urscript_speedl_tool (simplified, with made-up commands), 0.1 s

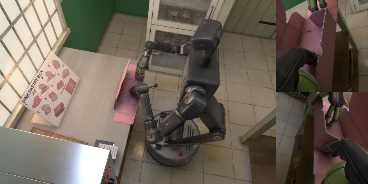R 104 1264 1043, 3 99 -14, -51 -10 -85, 96, tips 15 -12 123, 21 105 124, 4 105 126, -12 106 121, -27 102 104. L 58 1260 820, 4 99 -12, 39 -13 -91, 96, tips 15 12 123, 21 -101 126, 4 -106 126, -13 -107 122, -28 -103 103. Base. Camera 2075, 4 83 56, 100 -4 0

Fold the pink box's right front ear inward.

right: speedl(in_tool([-0.048, 0.065, -0.008, 0.13, -0.12, -0.61]), a=5)
right: rq_move(0)
right: set_thumb([0.000, 0.000, 0.000])
right: set_index([0.000, 0.000, 0.000])
right: set_middle([0.000, 0.000, 0.000])
right: set_ring([0.000, 0.000, 0.000])
right: set_little([0.000, 0.000, 0.000])
left: speedl(in_tool([0.000, 0.000, 0.000, 0.00, 0.00, 0.00]), a=5)
left: rq_move(0)
left: set_thumb([0.000, 0.000, 0.000])
left: set_index([0.000, 0.000, 0.000])
left: set_middle([0.000, 0.000, 0.000])
left: set_ring([0.000, 0.000, 0.000])
left: set_little([0.000, 0.000, 0.000])
set_base([0.000, 0.000, 0.00])
